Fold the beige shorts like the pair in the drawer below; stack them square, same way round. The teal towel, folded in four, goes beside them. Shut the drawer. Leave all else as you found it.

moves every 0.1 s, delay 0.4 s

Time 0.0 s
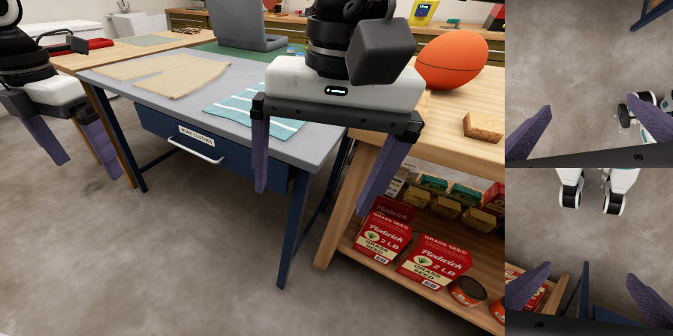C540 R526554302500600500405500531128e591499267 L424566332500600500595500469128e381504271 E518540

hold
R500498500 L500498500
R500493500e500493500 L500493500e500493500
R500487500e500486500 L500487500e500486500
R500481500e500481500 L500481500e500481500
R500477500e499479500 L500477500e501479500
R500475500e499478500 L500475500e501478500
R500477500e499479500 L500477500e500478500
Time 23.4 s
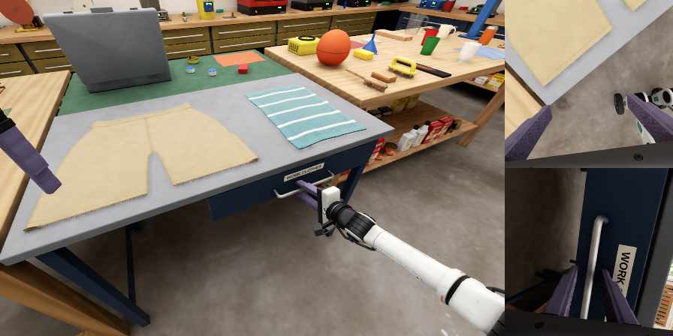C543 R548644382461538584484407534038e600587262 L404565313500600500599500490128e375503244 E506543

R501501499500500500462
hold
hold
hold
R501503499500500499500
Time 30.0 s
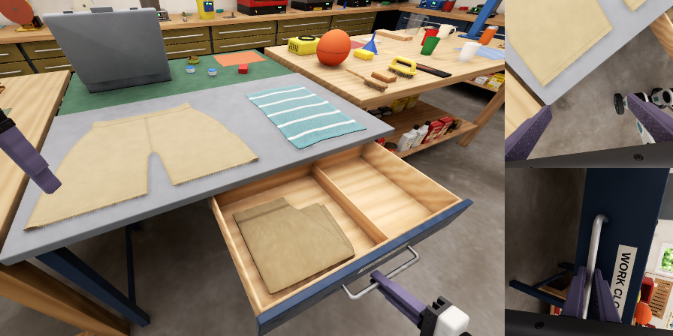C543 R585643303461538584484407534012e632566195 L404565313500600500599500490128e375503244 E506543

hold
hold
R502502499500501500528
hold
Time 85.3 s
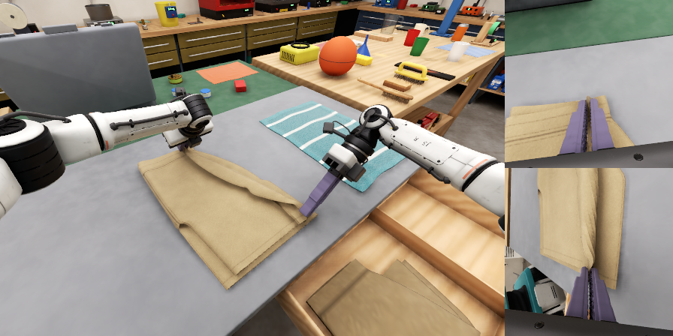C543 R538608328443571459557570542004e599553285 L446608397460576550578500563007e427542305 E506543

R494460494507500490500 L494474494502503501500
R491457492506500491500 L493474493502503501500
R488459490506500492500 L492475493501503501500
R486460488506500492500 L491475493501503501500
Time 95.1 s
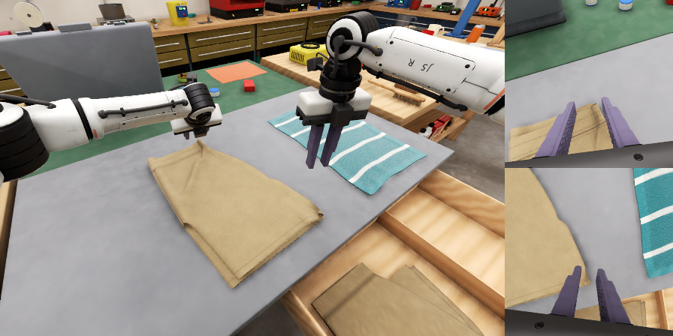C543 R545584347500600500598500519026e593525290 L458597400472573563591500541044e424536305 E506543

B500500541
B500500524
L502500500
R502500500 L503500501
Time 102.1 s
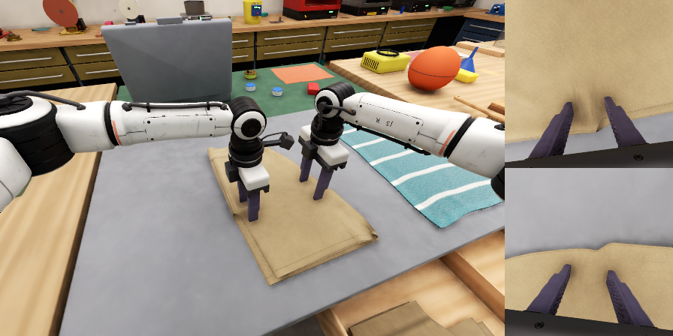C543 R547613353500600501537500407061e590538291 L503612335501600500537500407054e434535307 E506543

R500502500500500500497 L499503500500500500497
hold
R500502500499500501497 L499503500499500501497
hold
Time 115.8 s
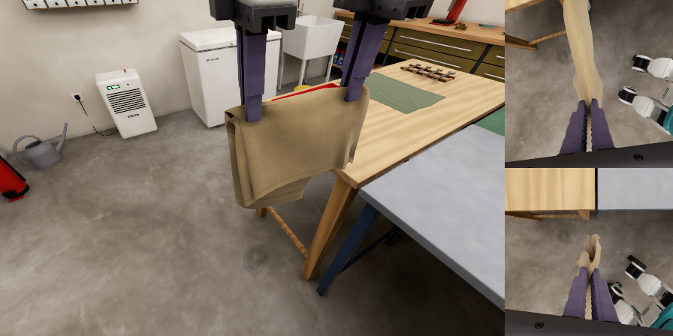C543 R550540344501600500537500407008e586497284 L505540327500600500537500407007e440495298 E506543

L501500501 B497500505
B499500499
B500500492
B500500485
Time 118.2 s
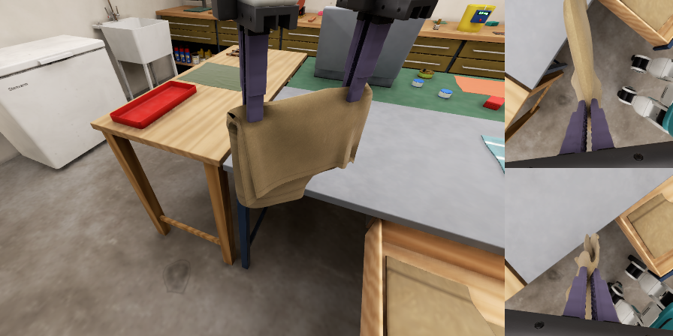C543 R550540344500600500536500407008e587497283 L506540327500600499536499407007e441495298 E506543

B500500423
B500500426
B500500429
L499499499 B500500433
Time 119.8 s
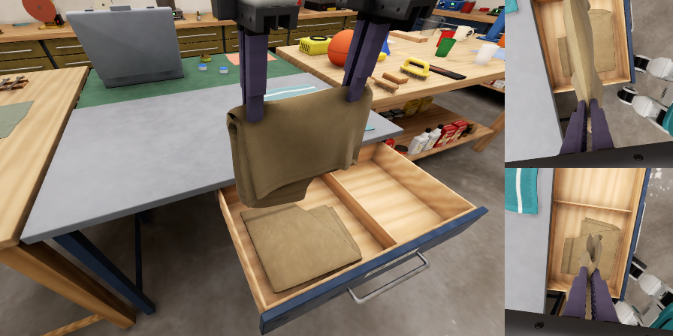C543 R550540344500600500536500407008e587497283 L506540327500600499536499407007e440495298 E506543

hold
hold
hold
hold
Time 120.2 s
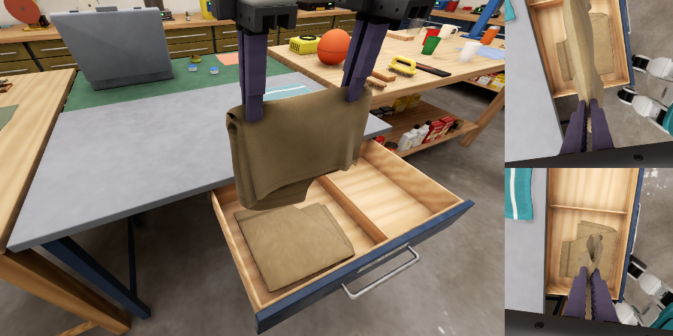C543 R550540344500600500536500407008e586497283 L505540327500600499536499407007e440495298 E506543

hold
hold
hold
hold
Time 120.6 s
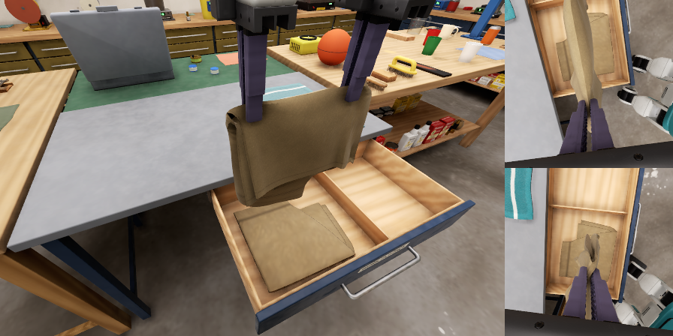C543 R550540344500600500536500407008e586497283 L505540327500600499536499407007e440495298 E506543

hold
hold
hold
hold
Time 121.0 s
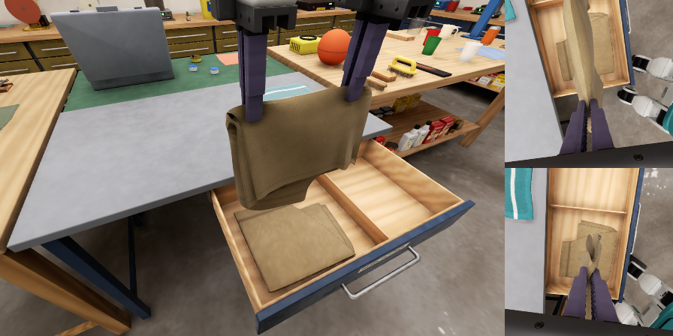C543 R550540344500600500536500407008e586497283 L505540327500600499536499407007e440495298 E506543

hold
hold
hold
hold
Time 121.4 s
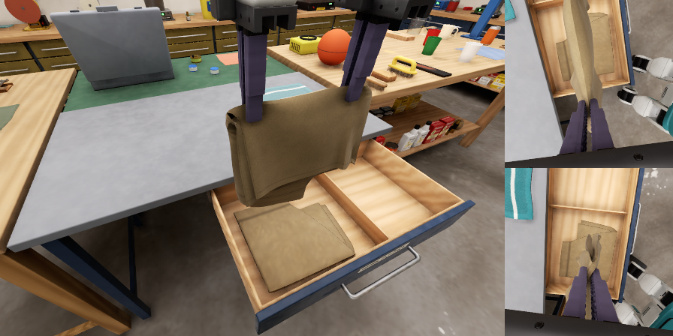C543 R550540344500600500536500407008e586497283 L505540327500600499536499407007e440495298 E506543

hold
hold
hold
hold
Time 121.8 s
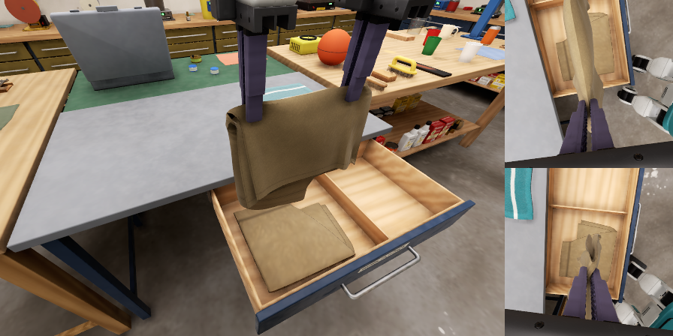C543 R550540344500600500536500407008e586497283 L505540327500600499536499407007e440495298 E506543

hold
hold
hold
hold
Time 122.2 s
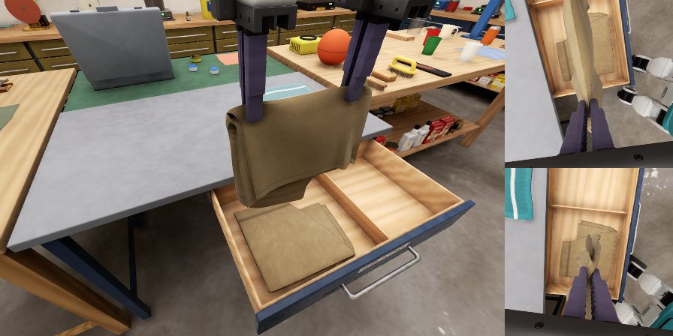C543 R550540344500600500536500407008e586497283 L505540327500600499536499407007e440495298 E506543

hold
hold
R500502505501500500500 L500502504501500501500
R501505510502499501500 L500505509502500501500
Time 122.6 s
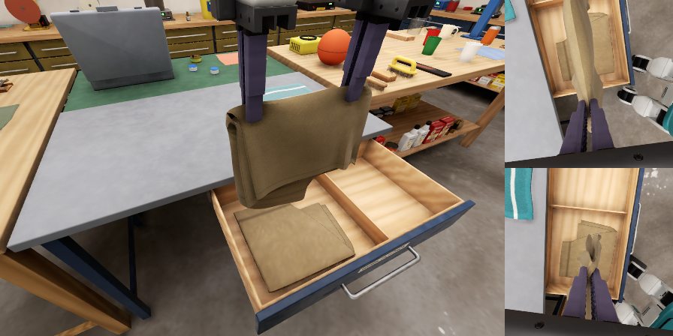C543 R550540344500600500536500407008e586497283 L505540327500600499536499407007e440495298 E506543

R501507513502499501500 L501507510502500501500
R501507513502499501500 L501508510503499501500
R500512513503499501500 L500512512503499501500
R500517515504500501500 L500517514503500501500
R500519516503501501500 L500519516504501501500
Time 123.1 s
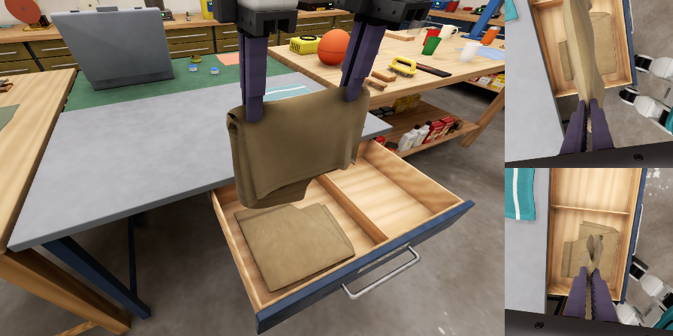C543 R550542347499600502537502407008e586499284 L505542330499600501537501407007e441496298 E506543

R500520516503500501500 L500520516504501502500
R499519516504500501500 L499519515504500502500
R500519516504501502500 L500519515503500501500
R500519516504500502500 L499519516503500501500e502506503
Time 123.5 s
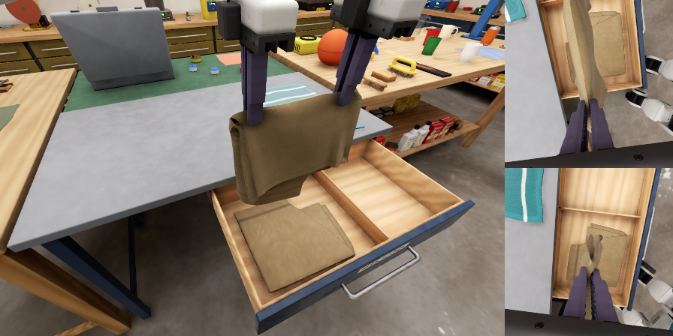C543 R550548353498600506538507408008e585502286 L506548335498600506538506408007e442499300 E506543

R500520516504500501500 L500520516504500501500e502505502
R499519516504500501500 L500520515504501502500
R499519515504500501500 L499519515504501502500
R500517512503500501500 L499516512
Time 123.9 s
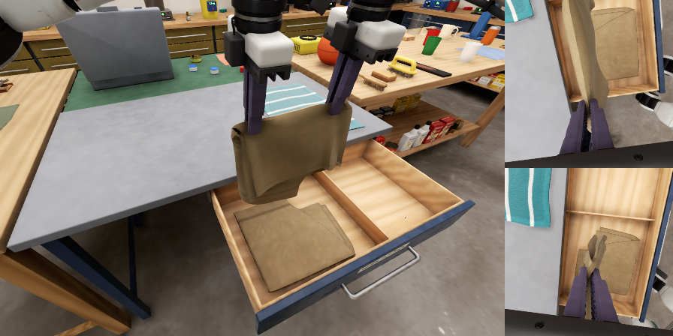C543 R550557360495599511537512408008e586507288 L506557342496599510537511408007e443503302 E506543

R500516508 L499515508502500500500
R499514507 L499515507
R499515506502501501500 L499515506501500501500
R499515507 L499515506501500501500
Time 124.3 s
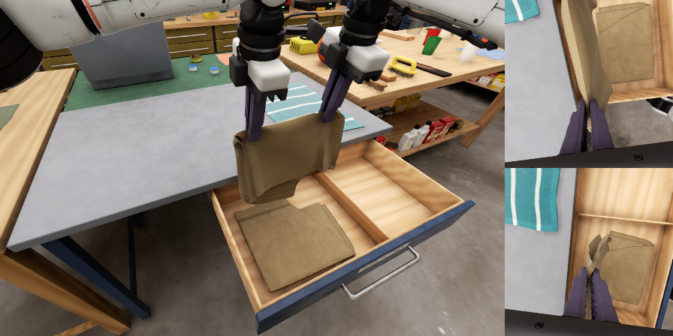C543 R550566367494599516537517409008e586512290 L505566349493599516537517409007e444507303 E506543

R500515506 L499514506502500501500
R498514507501500500500 L498514507
R498513506502500500500 L499513506
R500508504 L500508504501500500500
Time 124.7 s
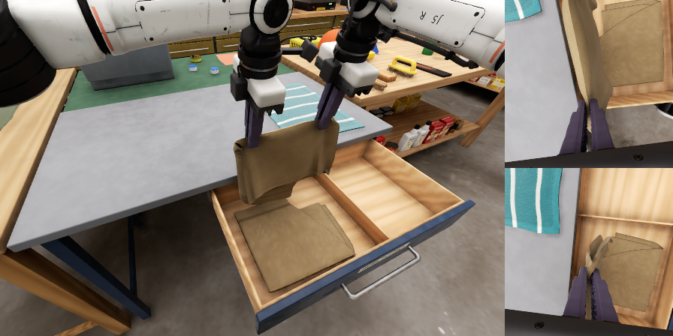C543 R549573370493598518537519409008e586516291 L505573352493598517537518409007e445510304 E506543

hold
hold
R499499500
hold
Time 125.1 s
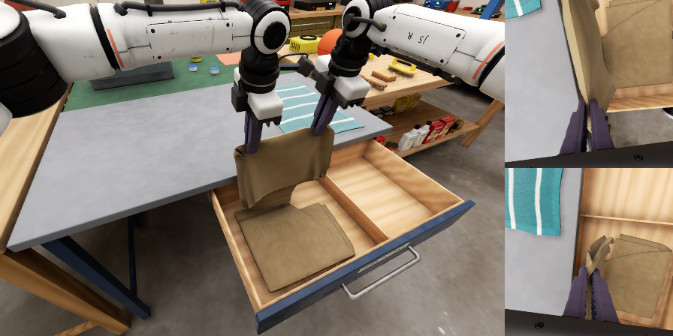C543 R549579373492598519537520409008e585519292 L505579355492598518537520409007e445513305 E506543

hold
hold
hold
hold
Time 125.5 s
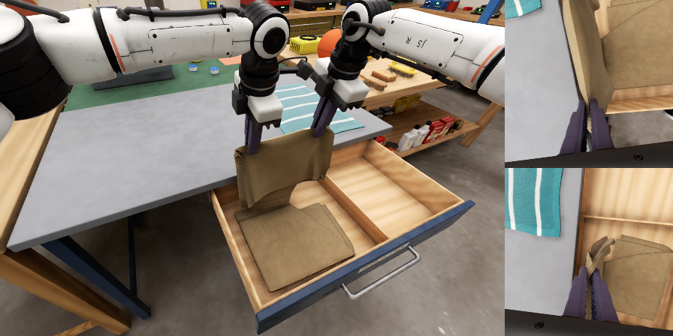C543 R549579373492598519537521409008e584519292 L505579355492598519537520409007e445513305 E506543

hold
hold
hold
hold
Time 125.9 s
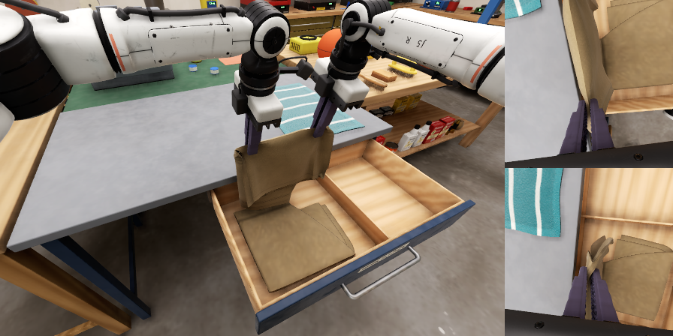C543 R549579373492598519537521409008e584519292 L505579355492598519537520409007e445513305 E506543

hold
hold
hold
hold
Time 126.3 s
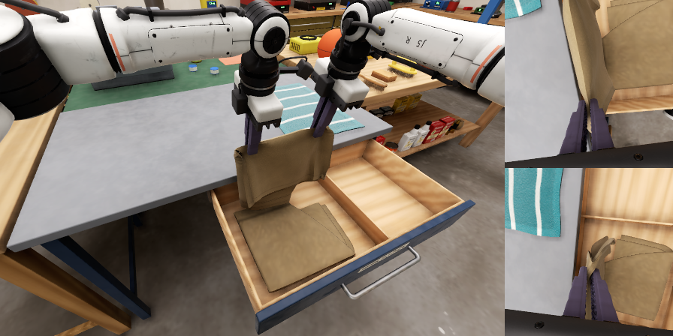C543 R549579373492598519537521409008e584519292 L505579355492598519537520409007e445513305 E506543

hold
hold
hold
hold
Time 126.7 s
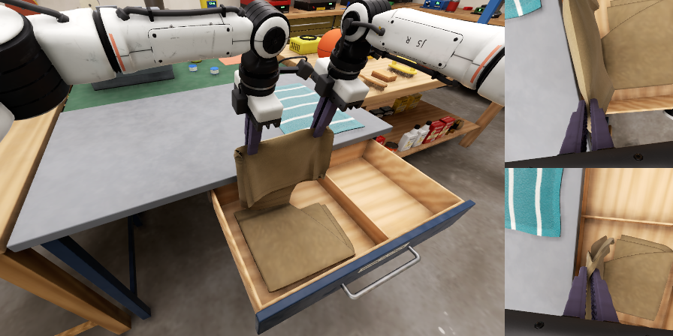C543 R549579373492598519537521409008e584519292 L505579355492598519537520409007e445513305 E506543

hold
R497500503501500501500 L497501503501500501500
R494501507 L494501507502500501500
R493502509501500500500 L492501509502500501500e496498499
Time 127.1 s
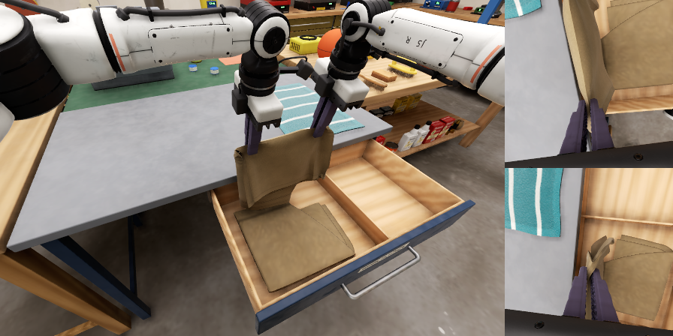C543 R549579373492598519537521409008e584519292 L505579355492598519537520409007e445513305 E506543

R493502509502500500500 L492502509e497498499
R494501508 L493501508502500501500
R494502508502500501500 L494502507
R496503505 L496503505
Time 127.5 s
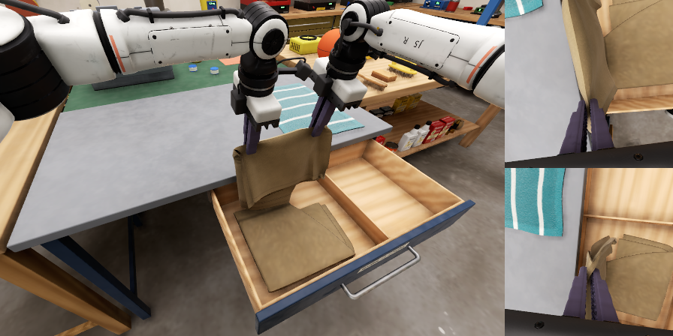C543 R547579375491598520537522410008e581520293 L503580357492598520537522410007e444513305 E506543

R499505502 L498505502
R500506500 L500506500
R501507499 L500507499
R502509496 L502509495501500501500
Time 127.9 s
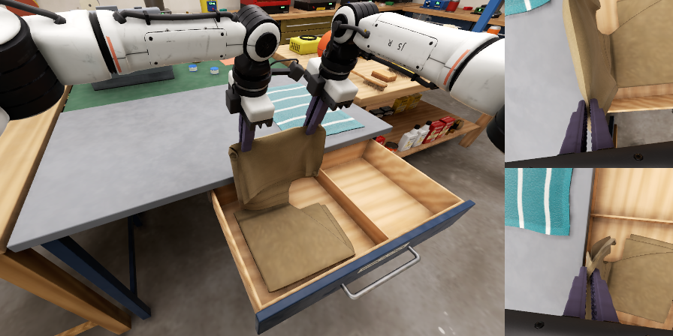C543 R545581379491597522537524410008e577521294 L500581361491597522537524410007e443514305 E506543

R504511493501500500500 L504512492
R505512491 L505513491502501501500
R505513490501500501500 L504512490
R504514491 L503513490
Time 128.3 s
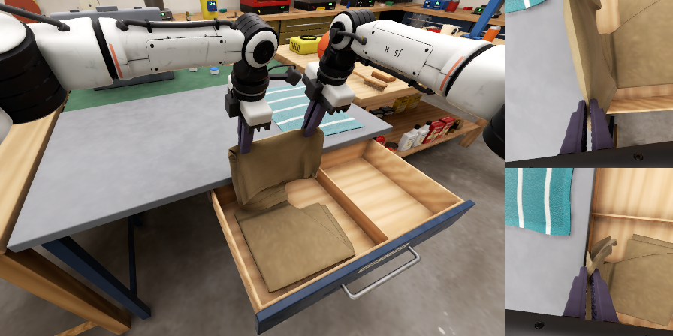C543 R545584379491597523537524410008e580522293 L500584360491597522537524410007e443515306 E506543

R504515491 L504515491
R504517491 L504517491
R504516491 L504516491e502504501
R503509494 L502509495e501500500
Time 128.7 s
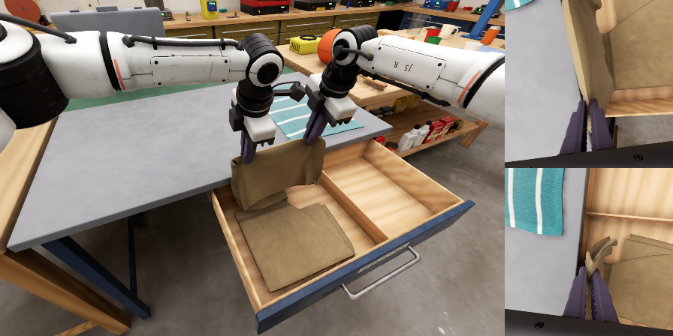C543 R547590375490597524537526411008e588524291 L502590356490596524536526411007e442517306 E506543

L501502498
hold
hold
hold
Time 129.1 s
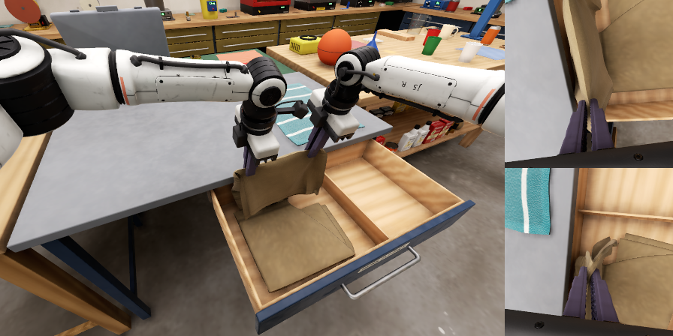C543 R548597371490597524537526411008e593526290 L504597353490596524536526410007e443519306 E506543

hold
hold
hold
hold
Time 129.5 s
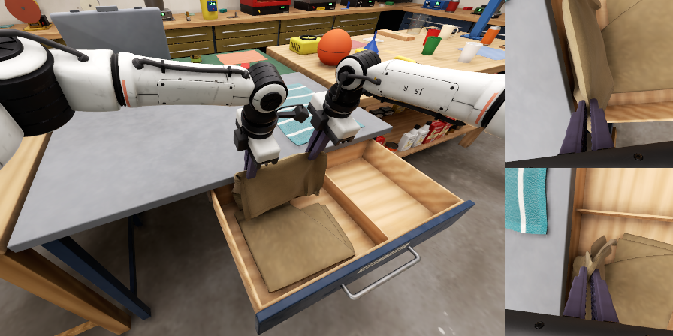C543 R548597371490597524537526411008e593526290 L504597352490597524536526410007e443519306 E506543

hold
hold
hold
hold
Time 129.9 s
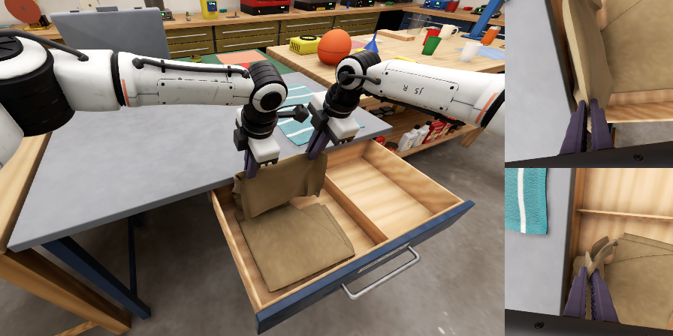C543 R548597371490597524537526411008e593526290 L504597352490597524536526410007e443519306 E506543

hold
hold
hold
hold
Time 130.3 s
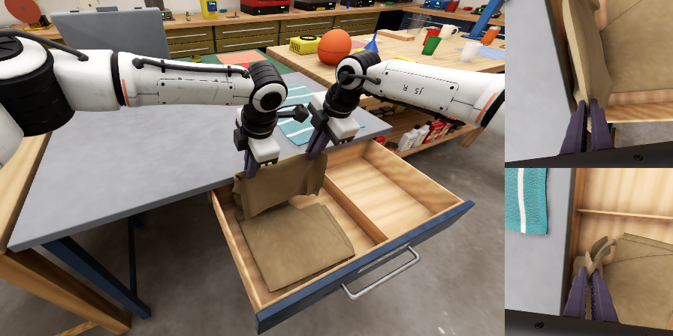C543 R548597371490597524537526411008e593526290 L504597352490597524536526410007e443519306 E506543

hold
hold
hold
hold
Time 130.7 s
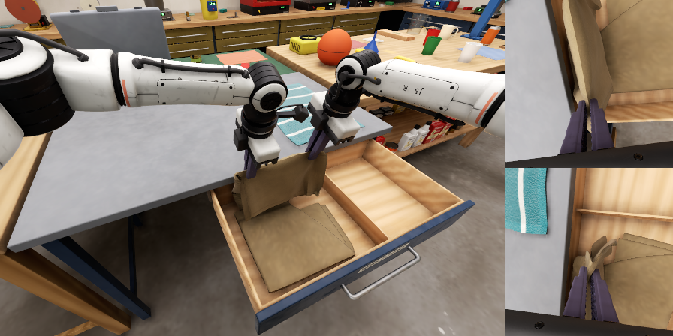C543 R548597371490597524537526411008e593526290 L504597352490597524536526410007e443519306 E506543

hold
hold
hold
hold
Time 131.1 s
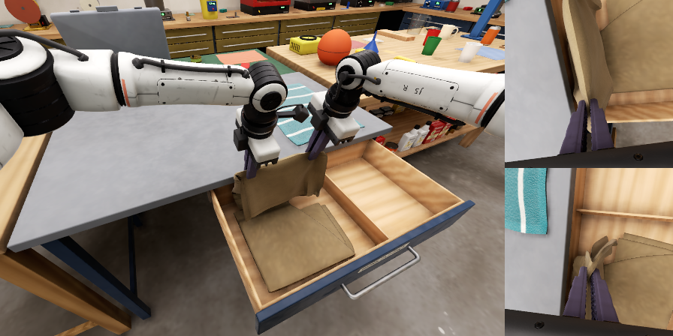C543 R548597371490597524537526411008e593526290 L504597352490597524536526410007e443519306 E506543

hold
hold
hold
hold
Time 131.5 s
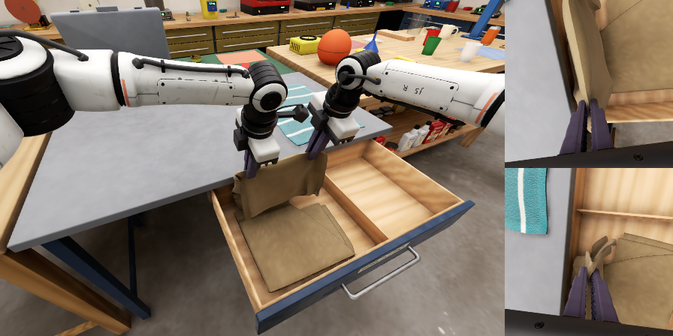C543 R548597371490597524537526411008e593526290 L504597352490597524536526410007e443519306 E506543

hold
R499492503 L499492503500500500500
R497485506500500499500 L497485506
R496482507 L496482507499500499500
R496483507 L497483507
R497483507499501499500 L497483507
R497483507 L497483507500500500500
R497485506 L497485506
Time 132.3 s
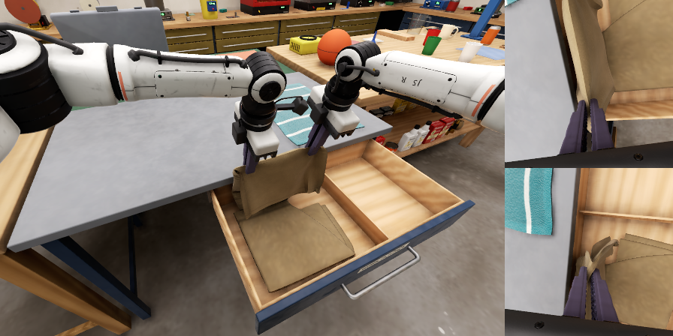C543 R547591373490597523537525411008e590524291 L503591355491597523536525410007e442518306 E506543

R498488505 L498487505
R499489504 L499488504
R499488504 L498489504
R498488504 L498489503
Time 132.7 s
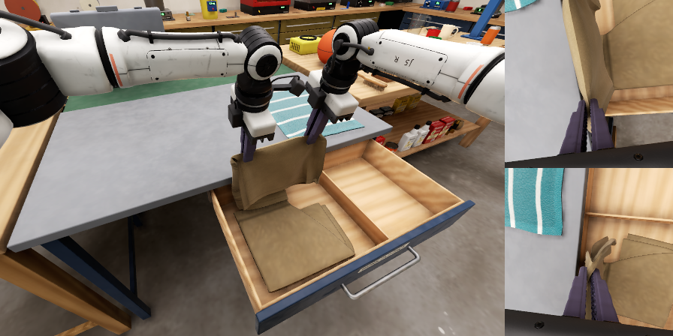C543 R546585376491597522537524410008e583522292 L501585358491597522537524410007e442515306 E506543

R498489504 L498489503
L499493503
R500498501
hold
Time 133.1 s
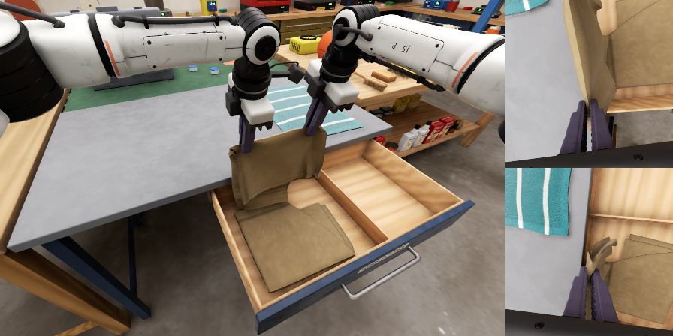C543 R545580377491597522536524410008e580520293 L501580359491597522537524410007e443514305 E506543

hold
hold
hold
hold
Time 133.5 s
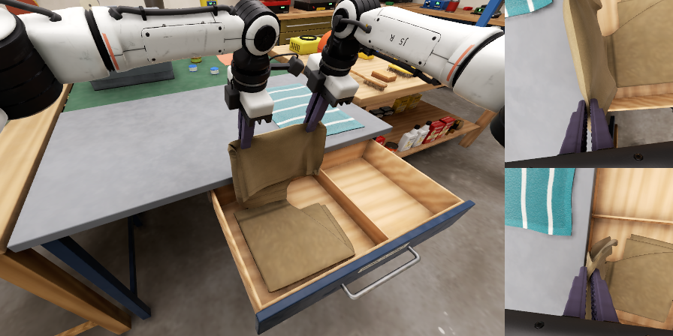C543 R545578378491597523537524410008e578520293 L501578360491597522537524410007e443513305 E506543

hold
hold
hold
hold
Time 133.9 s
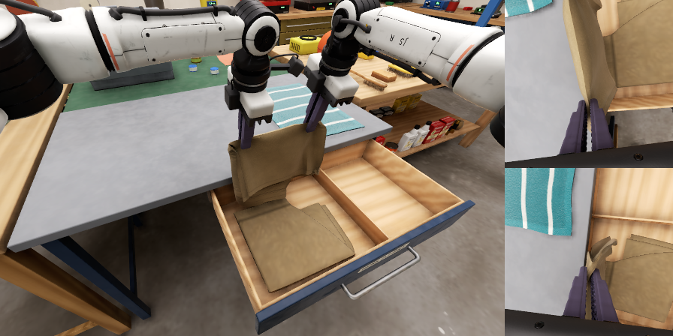C543 R545578378491597523537524410008e578520293 L501578360491597522537524410007e443513305 E506543

hold
hold
hold
hold
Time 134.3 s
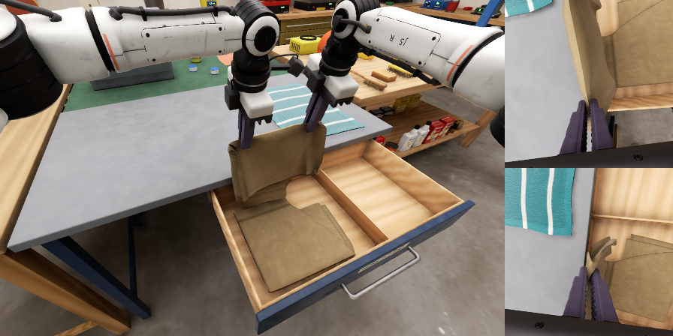C543 R545578378491597523537524410008e578520293 L501578360491597522537524410007e443513305 E506543

hold
hold
hold
hold
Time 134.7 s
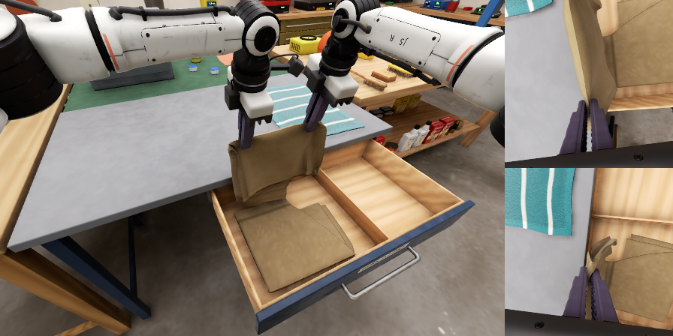C543 R545578378491597523537524410008e578520293 L501578360491597522537524410007e443513305 E506543

R500506501 L499505500e501499500
R499512502501500501500 L498511501501500501500e502501501
R499514503 L499514502
R500513502502500501500 L499514502501500501500
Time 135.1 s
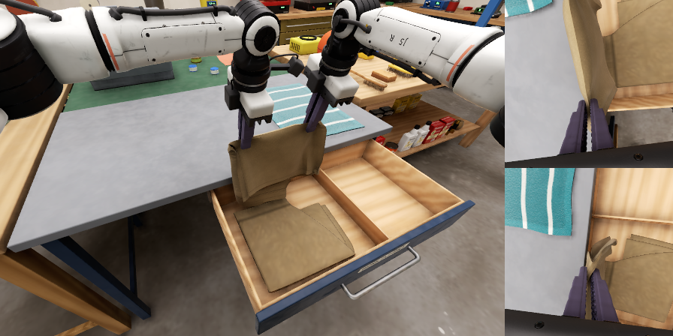C543 R545578378491597523536524410008e578520293 L501578360491597522537524410007e443513305 E506543

R500516499 L500515499502500501500
R502519496502500501500 L502517496503500501500
R502519495503500501500 L502518495503500501500
R503519495 L502518495502500501500
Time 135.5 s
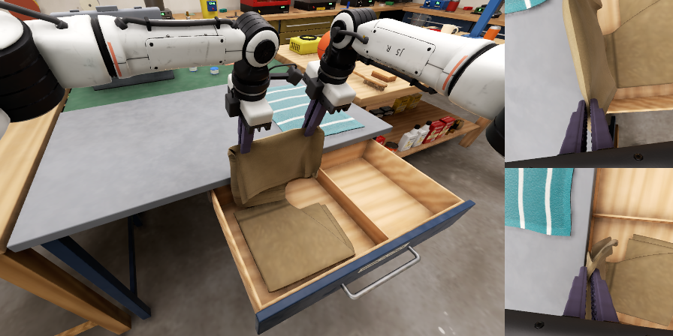C543 R544584379490597524536526410008e580522293 L500584361490597523537525410007e443515305 E506543

R503520495502500501500 L502518495502500501500
R502520495502500501500 L502518494502500501500
R503517495502500501500 L503515494502500501500e502501500
R502513495502500501500 L502512495502500501500
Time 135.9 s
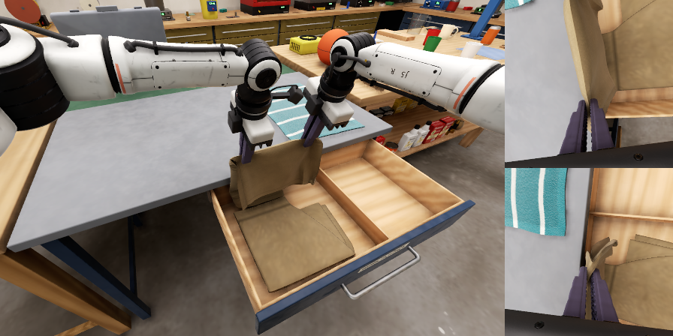C543 R545592377489596527536529411008e587526292 L501592359489596527536529412007e442518306 E506543

R503512495503500501500 L502511495502500501500
R503513494 L502511493502501501500
R506512488502500501500 L505510488503500501500
R509510482503500501500e525497488 L508509482503500501500
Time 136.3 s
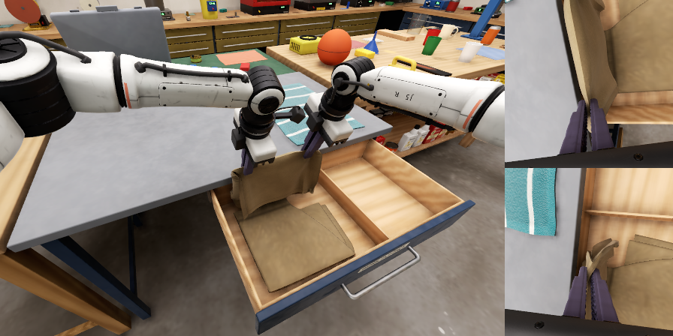C543 R546600375488595530536532412008e593529290 L502599357487595530536532413007e443519307 E506543

R510508478 L510508478502500501500
R510508478502500501500 L510508478502500501500
R510509479 L510509478
R510509478 L510509478
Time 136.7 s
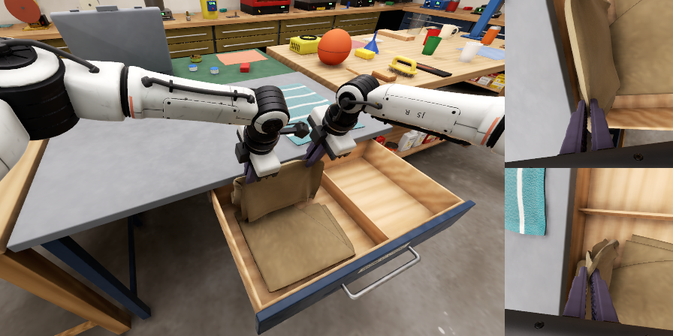C543 R549606370486593533536536414008e601530287 L504604351486593533535536414007e445521307 E506543

R510509478 L509509478
R510509478 L510509478
R510509478 L510509478e512500499
R510508479 L509508479
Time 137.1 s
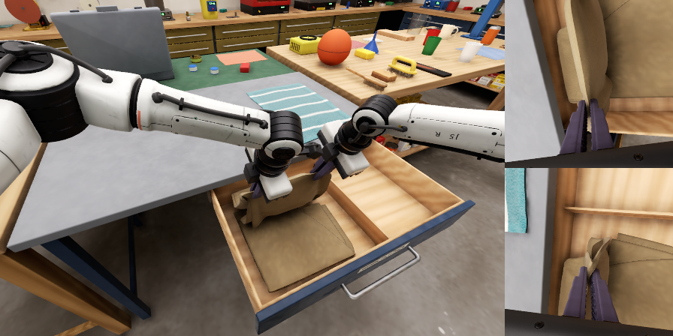C543 R553610360485592535535538415008e611530281 L509608341486593535535538414007e448522307 E506543

R506504488 L506504487
R502501496
hold
hold
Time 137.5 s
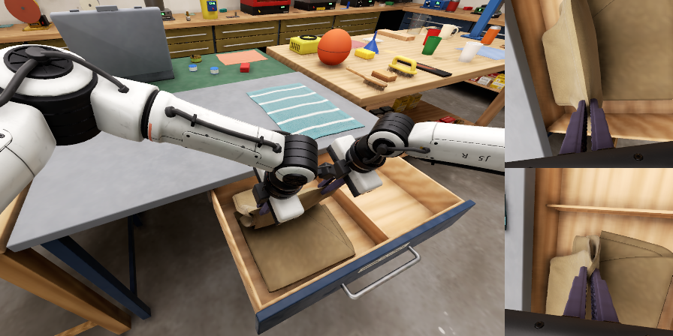C543 R557613350485592535535538414008e618530275 L513611332485593535535538414007e452522307 E506543

hold
hold
hold
hold
